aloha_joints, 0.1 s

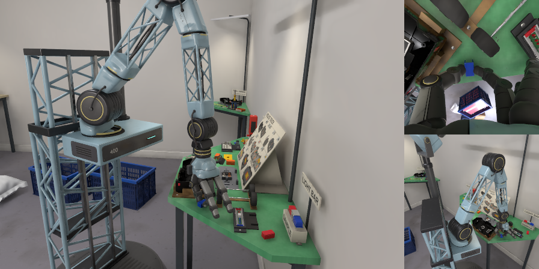R joints -20 32 -7 140 22 6 17, 467 90 24, 4 -2 -100, 90 -43 5, 14, tips 0 -24 175, 30 118 163, 0 13 177, -30 118 163. Torso joints 492. Camera 914 -709 545, -48 83 -28, 86 50 2
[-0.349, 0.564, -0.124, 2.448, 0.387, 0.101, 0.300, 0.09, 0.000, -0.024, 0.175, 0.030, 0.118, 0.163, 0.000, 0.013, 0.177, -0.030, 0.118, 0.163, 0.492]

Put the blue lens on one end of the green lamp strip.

[-0.379, 0.539, -0.151, 2.457, 0.384, 0.110, 0.308, 0.00, 0.000, -0.006, 0.168, 0.030, 0.110, 0.169, 0.000, -0.012, 0.164, -0.030, 0.110, 0.169, 0.492]
